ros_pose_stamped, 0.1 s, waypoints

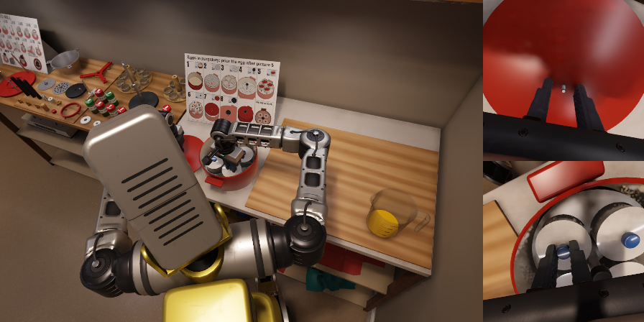R 450 -63 88, 0 0 -100, 64 76 0, 17. L 611 154 29, 0 0 -100, 90 -43 0, 30. Base. Camera -163 -129 964, 59 2 -81, -12 -99 -12
right_pose: {position: {x: 0.4500, y: -0.0635, z: 0.0878}, orientation: {x: -0.343, y: -0.939, z: 0.000, w: 0.002}}
right_gripper: {position: 0.0173}
left_pose: {position: {x: 0.6113, y: 0.1538, z: 0.0291}, orientation: {x: 0.844, y: 0.536, z: 0.001, w: 0.001}}
left_gripper: {position: 0.0301}
base: {forward: 0.0000, left: 0.0000, turn_left: 0.000}

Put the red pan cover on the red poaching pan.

right_pose: {position: {x: 0.4499, y: -0.0634, z: 0.0892}, orientation: {x: -0.348, y: -0.938, z: 0.001, w: 0.001}}
right_gripper: {position: 0.0000}
left_pose: {position: {x: 0.6111, y: 0.1540, z: 0.0293}, orientation: {x: 0.845, y: 0.535, z: 0.001, w: 0.001}}
left_gripper: {position: 0.0001}
